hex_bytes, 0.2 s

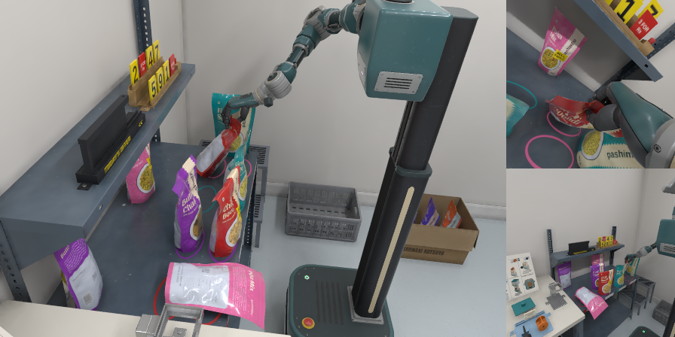R -39 656 1269, -25 97 3, -96 -25 10, 0, tips 15 49 120, 22 62 128, 4 63 127, -13 65 122, -27 83 109. Base. Camera 850, 3 55 84, 100 -5 0

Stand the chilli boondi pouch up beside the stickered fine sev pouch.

8049937B798A7F97D9FFF800800800800800800800800800800800800800800800800800800
